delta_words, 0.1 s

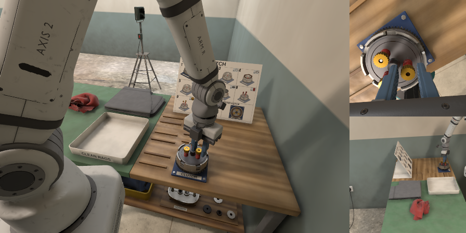R 94 410 399, 0 100 0, 75 0 -66, 27. Base. Camera 1333, 2 57 82, 100 -3 0

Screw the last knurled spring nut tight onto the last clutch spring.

R right 0 ccw 28 B500500500
